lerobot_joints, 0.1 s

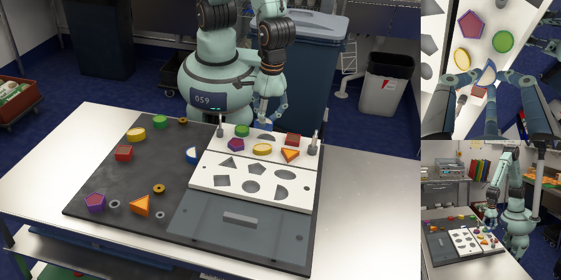R joints -36 20 116 -6 40 -133, 350 254 101, 2 -1 -100, -99 10 -2, 26, tips 0 -26 147, 15 10 145, -16 11 145. Torso joints 314. Base. Camera 1255 361 711, -76 -23 -61, -29 96 0
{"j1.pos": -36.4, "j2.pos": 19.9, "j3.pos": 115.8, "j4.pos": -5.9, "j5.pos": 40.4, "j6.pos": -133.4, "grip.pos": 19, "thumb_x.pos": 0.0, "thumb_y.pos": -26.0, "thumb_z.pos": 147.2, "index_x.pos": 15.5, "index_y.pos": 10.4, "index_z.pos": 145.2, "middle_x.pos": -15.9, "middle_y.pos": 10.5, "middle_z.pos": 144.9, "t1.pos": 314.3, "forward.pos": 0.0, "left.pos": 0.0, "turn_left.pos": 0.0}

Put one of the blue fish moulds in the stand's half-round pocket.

{"j1.pos": -37.2, "j2.pos": 23.1, "j3.pos": 116.3, "j4.pos": -6.1, "j5.pos": 36.2, "j6.pos": -137.2, "grip.pos": 8, "thumb_x.pos": 0.0, "thumb_y.pos": -11.0, "thumb_z.pos": 141.2, "index_x.pos": 13.5, "index_y.pos": 0.4, "index_z.pos": 142.2, "middle_x.pos": -13.9, "middle_y.pos": 0.6, "middle_z.pos": 141.9, "t1.pos": 314.3, "forward.pos": 0.0, "left.pos": 0.0, "turn_left.pos": 0.0}
